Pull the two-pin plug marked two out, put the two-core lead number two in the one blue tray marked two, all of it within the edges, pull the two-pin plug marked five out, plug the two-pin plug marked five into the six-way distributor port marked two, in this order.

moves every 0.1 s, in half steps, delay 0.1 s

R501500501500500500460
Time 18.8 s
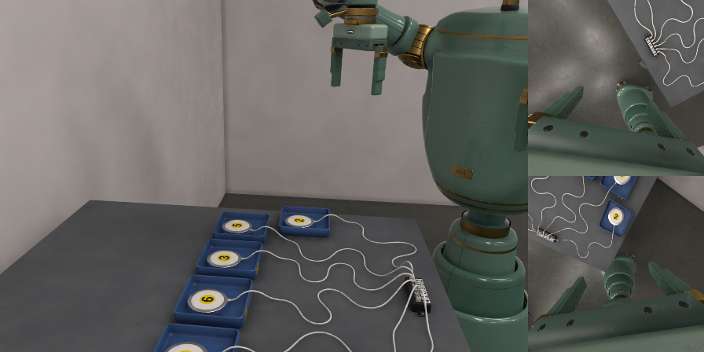C521 R548543495500600500445500584110e542494567 L608554410499600499445500584110e678521407

R506516478497494503460 L501498501
R513540440492484506460 L501498501
R519556415489480509460
R520562411488478511466
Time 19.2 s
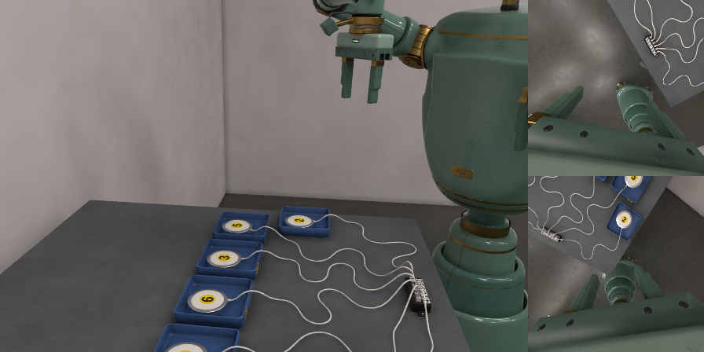C521 R550549487497600496439501579046e543496562 L608553410500600499445500584110e678521407

R520564414486478509500
R519564415486478509500
R520566414485476511500
R520568417485476511500
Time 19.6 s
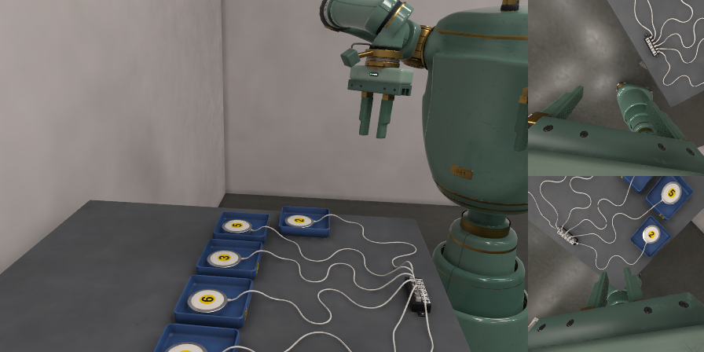C521 R553563468491599487427502568027e546505548 L608553410500600499445500584110e678521407

R519570418485478511500
R519572421485478511500
R518576422488478511500
R517578424488478511500
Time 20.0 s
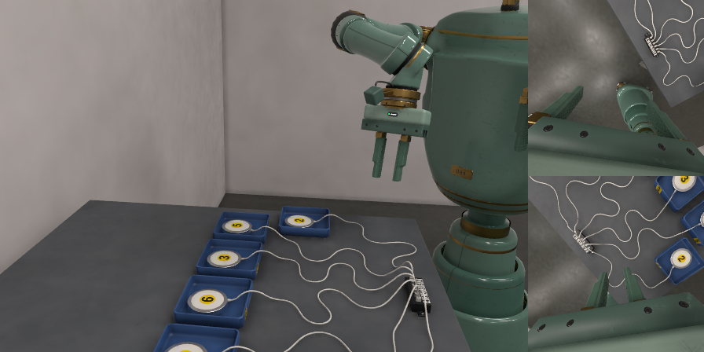C521 R557579450486596476416501554027e552516535 L608553410500600499445500584110e678521407

R514556445488484508500
R507524477493492505500
hold
hold
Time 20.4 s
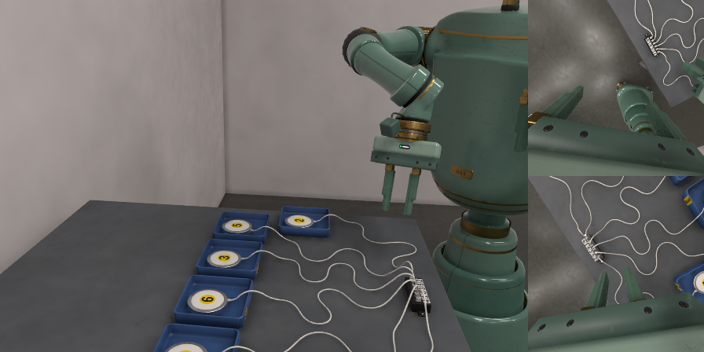C521 R559589441484594470411500546027e558525528 L608554410500600499445500584110e678521407

R501502499497498500500
R507520493490490502500
R513538488482482505500
R516544488478478507500
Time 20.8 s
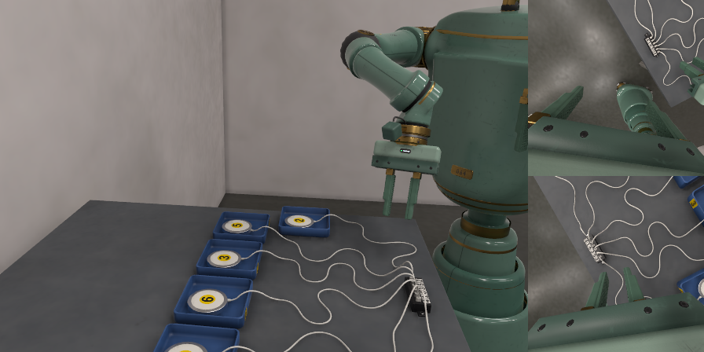C521 R560592440485592465409501541027e557527529 L608554410499600500445500584110e678521407

R518544486476478506500e481550521
R516544482476478506500
R514542478476478506500
R514542475476478506500
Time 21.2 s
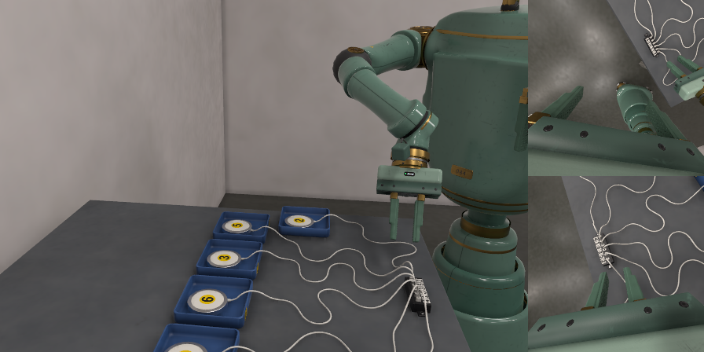C521 R563602436488584448403501525027e554536532 L608554410499600500445500584110e678521407

R510540471478478507500
R502532467486486504500
R498522463
R496512465
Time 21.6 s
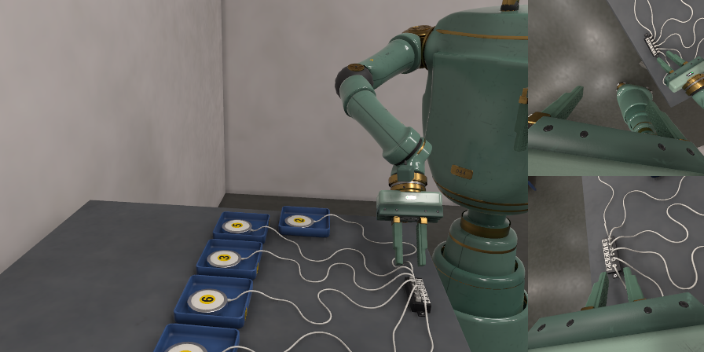C521 R565610429493577436401500512027e556546533 L608553410500600499445500584110e678521407

R497506473
R496502483
R498502490
hold
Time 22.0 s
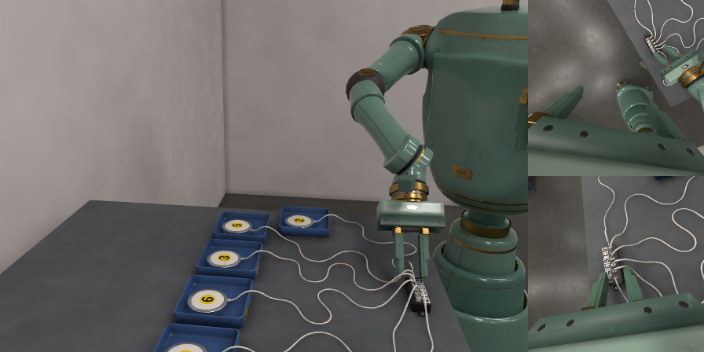C521 R564612424493577436401500512027e562548528 L608554410500600499445500584110e678521407

hold
R500498500500500500472
hold
hold
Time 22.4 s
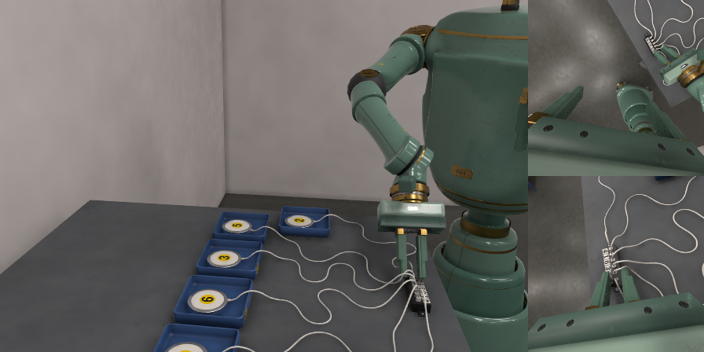C521 R564612423493577436401501512007e562549527 L608554410500600499445500584110e678521407

hold
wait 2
R499490501
R499480501
R499472501
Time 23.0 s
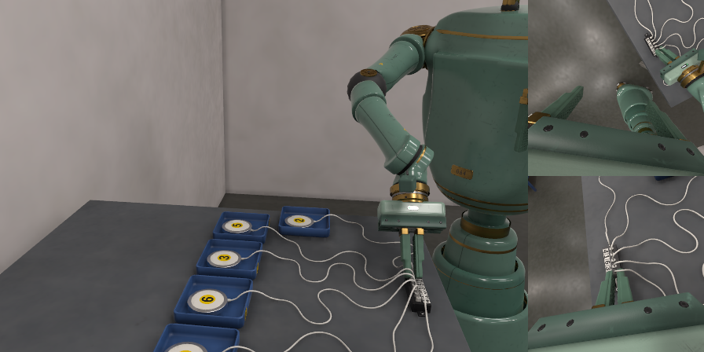C521 R564611423493577437401501512007e562548527 L608554410500600500445500584110e678521407

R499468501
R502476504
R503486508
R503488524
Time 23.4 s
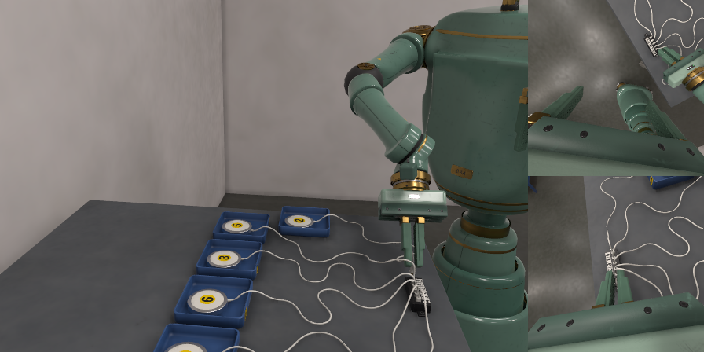C521 R564606424492577436401500512007e560545528 L608554410499600500445500584110e678521407

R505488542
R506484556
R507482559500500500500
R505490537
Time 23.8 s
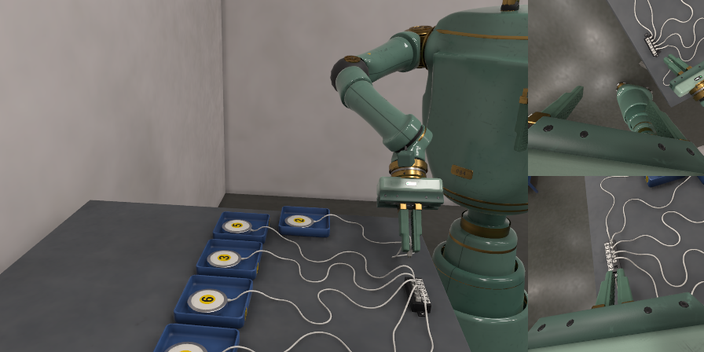C521 R565603433492576436401500512007e553542534 L608554410499600500445500584110e678521407

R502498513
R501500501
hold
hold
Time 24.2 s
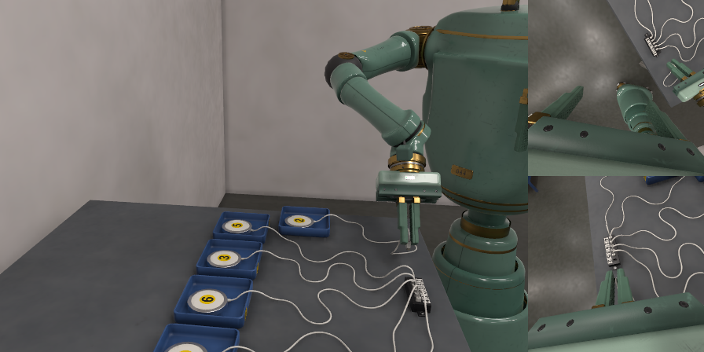C521 R565602436492577436401500512007e550540538 L608554410500600500445500584110e678521407

hold
R468470493493508502500
R435438486486518504500
R424424483486522504500
R424424483486522504500
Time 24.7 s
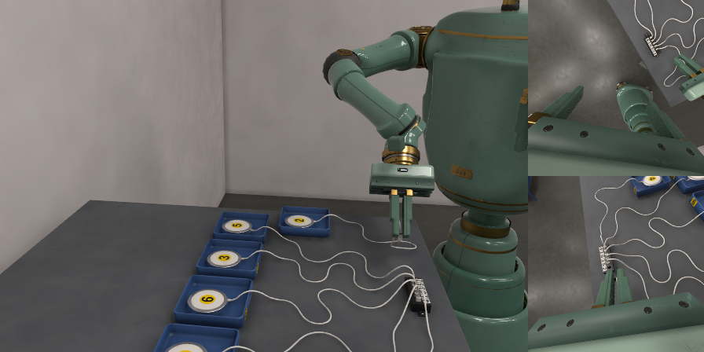C521 R559596435487573433402500519007e548537539 L608554410499600500445500584110e678521407

R427424483485520505500
R427426486483522507500e492482509
R426424488485522505500e495482506
R428424487485520505500
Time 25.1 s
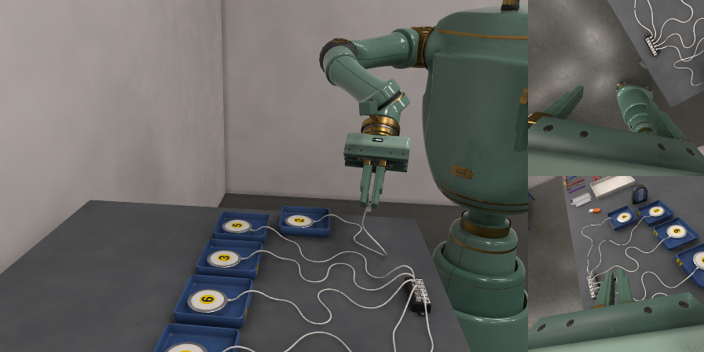C521 R542579432473565429406499534007e546532541 L608554410500600500445500584110e678521407

R431422487485520505500
R431420490486522504500
R434418493489522504500
R436416494490520502500
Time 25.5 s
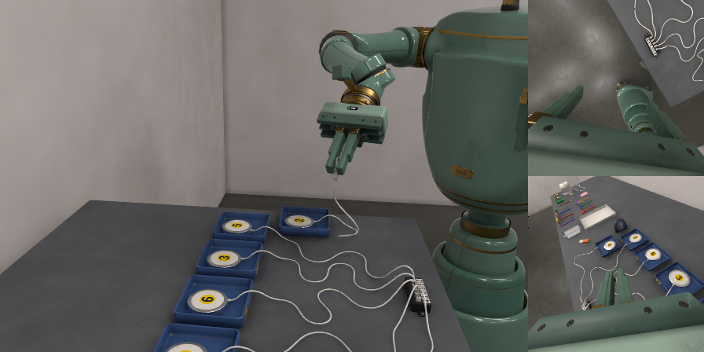C521 R527562429460556427413501548007e546526541 L608554410500600499445500584110e678521407

R439414500490520502500
R439414505492520501500
R439420515492520501500
R434424527493522502500
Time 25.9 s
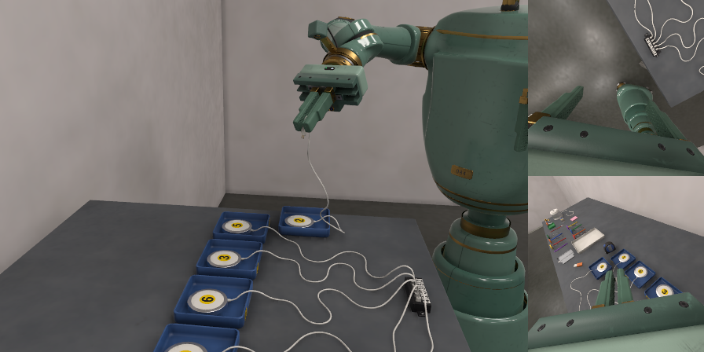C521 R513544429449551431421504561007e548518539 L608554410500600499445500584110e678521407

R428440543494522500500
R425456554494520500500
R423476566497520500500
R424490571500520500500e476500540
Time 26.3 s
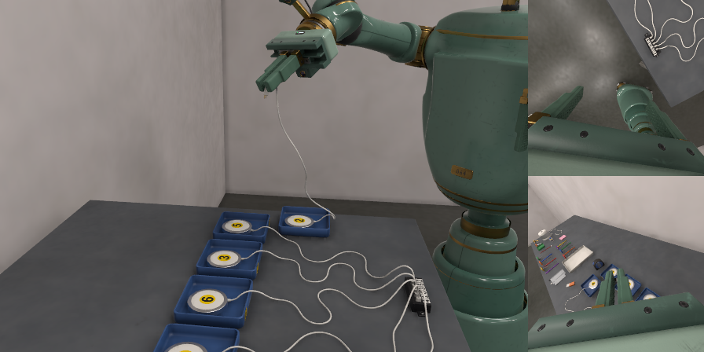C521 R497531438438547437432507572007e547512542 L608554410499600500445500584110e678521407

R427502574500520500500
R427512577500522497500
R430516579500522497500
R434522581503520497500
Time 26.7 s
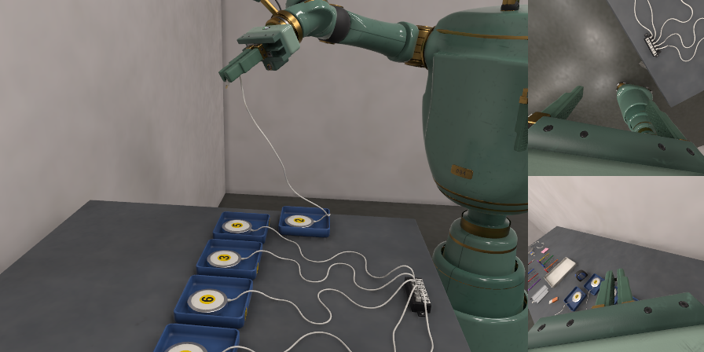C521 R481531454430548447444508582007e542513551 L608554410499600500445500584110e678521407

R437526580505514497500
R443528580507506498500
R448534583507502498500
R455534578508500497500
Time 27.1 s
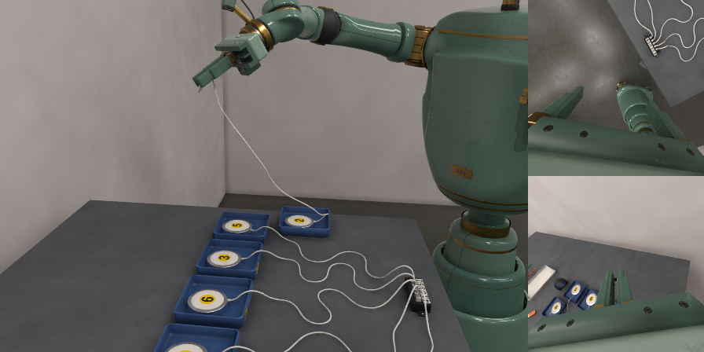C521 R467536472426551456453507588007e537514562 L608554410499600500445500584110e678521407

R473522548
R493506517503498500500
hold
hold
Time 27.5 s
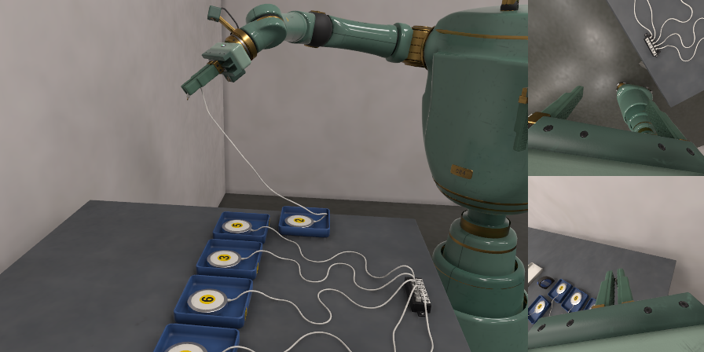C521 R461541482427553458452504588007e535516570 L608553410500600499445500584110e678521407

hold
hold
hold
hold
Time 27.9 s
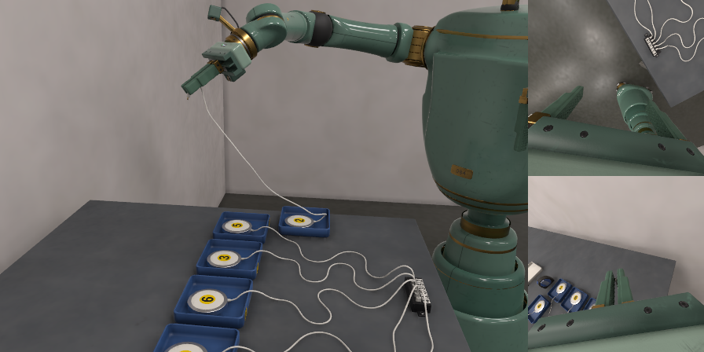C521 R461541482427553458452503588007e535516570 L608554410500600499445500584110e678521407

R500498503
hold
hold
hold
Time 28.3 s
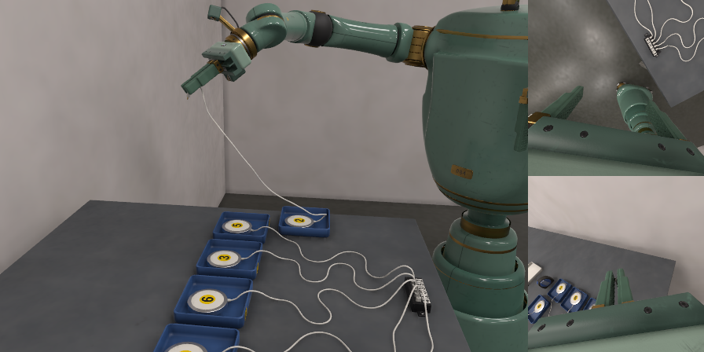C521 R461541483427553458452503588007e535516570 L608554410500600499445500584110e678521407

hold
hold
hold
R497520537504500498500
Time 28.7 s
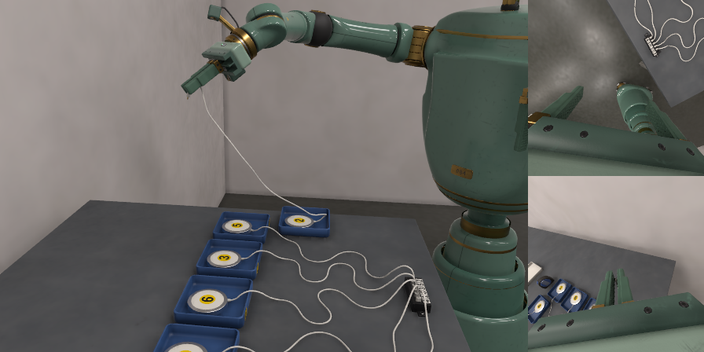C521 R461541483427553458452503588007e535516570 L608554410500600499445500584110e678521407

R497540572508498494500
R523546579509496490500
R557542566509496487500
R584528544510496485500
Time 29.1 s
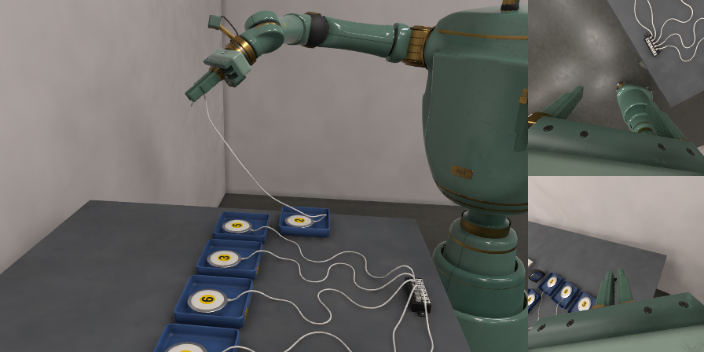C521 R463548494429558459451501587007e533517582 L608554410500600500445500584110e678521407

R597516532512496484500
R604506528512498484500
R604500525510498485500e506480529
R605496520509496487500e504482522
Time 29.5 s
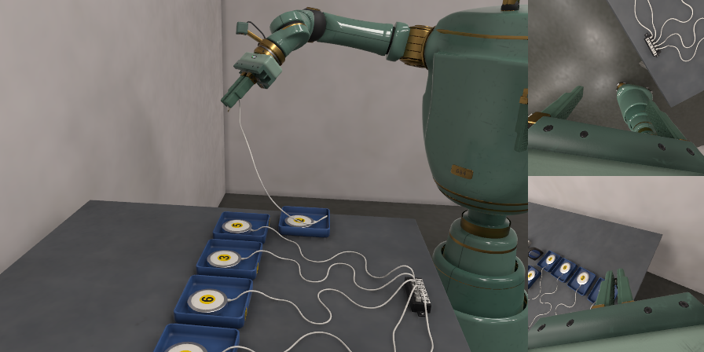C521 R482552502437568462449501586007e534514593 L608554410500600500445500584110e678521407

R605492518509496487500
R604488515508496488500
R606486510506496490500
R607488506507498493500
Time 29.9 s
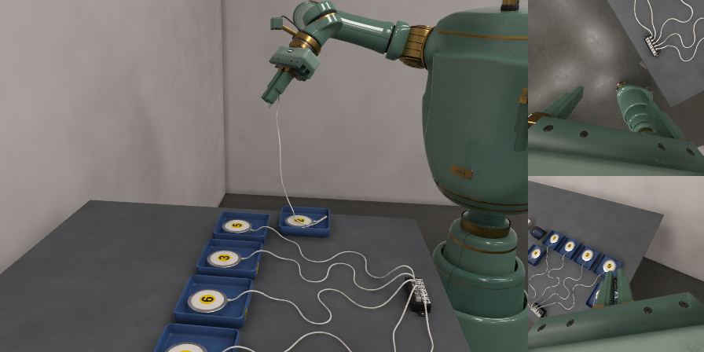C521 R505551506444575464447501585007e535509597 L608554410500600500445500584110e678521407

R608490502505498494500
R607492493504496496500
R607494485504496496500
R605500475504496496500
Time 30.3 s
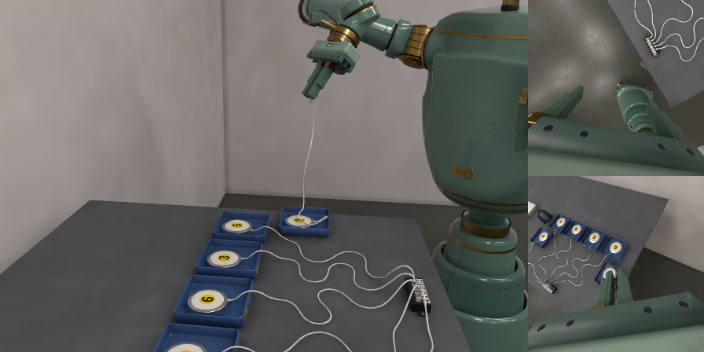C521 R527548505448578465445500584007e536503594 L608554410500600500445500584110e678521407

R598508461502496494500
R577516440502496494500
R552526423
R512534414501496496500
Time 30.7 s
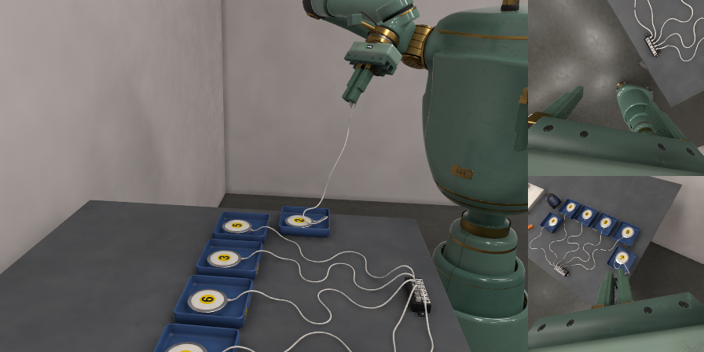C521 R547550496451580466443500582007e538499577 L608553410500600499445500584110e678521407

R478538414500494497500
R455538418e498546451
R443538423497496500500
R433540428496496499500
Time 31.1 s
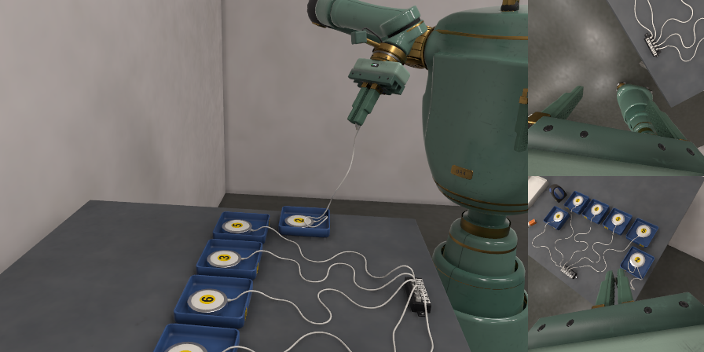C521 R544558478454582466441500581007e540505561 L608553410500600499445500584110e678521407

R429542435494496500500
R424546447496496502500
R421552462496496502500
R420556491497496503500
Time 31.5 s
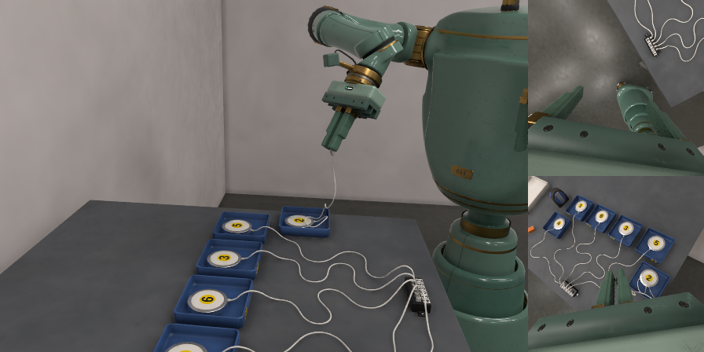C521 R529567464455582464439502579007e540515554 L608554410500600499445500584110e678521407

R422558522499496501500
R425548549501496499500
R428540567505496497500
R440536577507496495500
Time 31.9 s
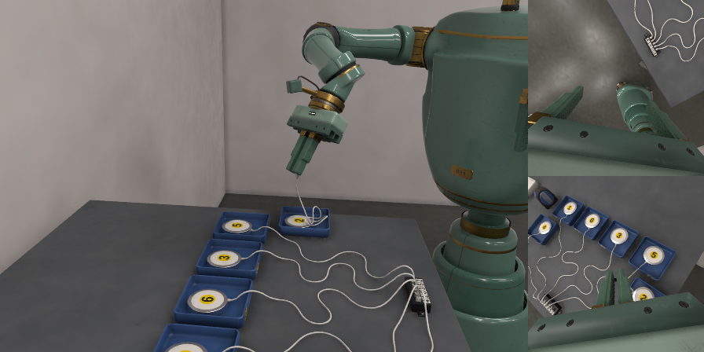C521 R512579467456582462437502578007e537524559 L608554410499600500445500584110e678521407

R463538582507496495500e480524571
R508544576508498494500e486522565
R545548561508498494500e493514544
R569548534508498494500
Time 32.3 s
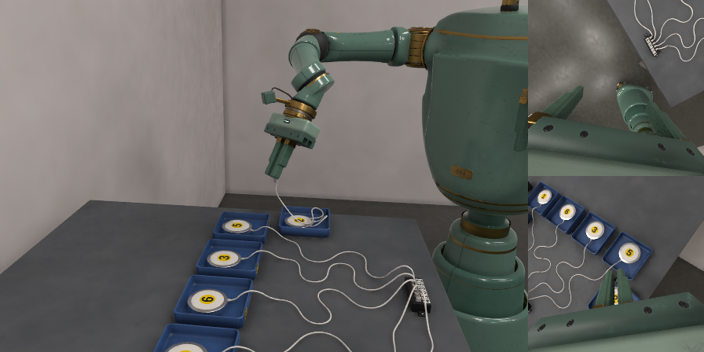C521 R505588484460585465435501576007e533528573 L608554410500600500445500584110e678521407

R578540508505496494500
R577532488505496494500
R571522477504498496500
R558522471503498497500
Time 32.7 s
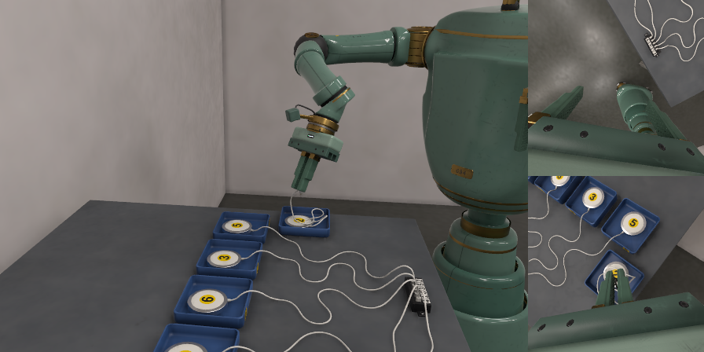C521 R521597487465588468433500574007e533531574 L608554410500600500445500584110e678521407

R542526470501498499500
R516534476501498499500
R492536485501498499500
R482532490
